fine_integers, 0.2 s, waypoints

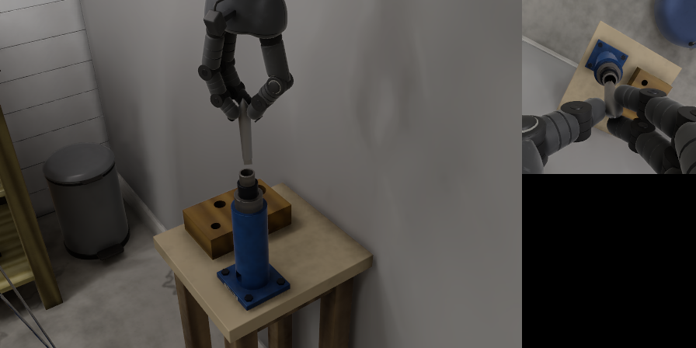R 620 -286 1088, -3 3 -100, -62 79 4, 3, tips 0 -14 176, 15 14 178, -15 9 178. Camera 396 -968 1459, 28 78 -56, 94 -35 -3
61997,-28605,108829,10207,-29545,-531,265,0,-1368,17626,1517,1377,17824,-1517,916,17757

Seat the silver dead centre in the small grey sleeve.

61982,-28486,108281,11823,-28825,-392,6,0,-423,17224,1517,391,17426,-1517,392,17558
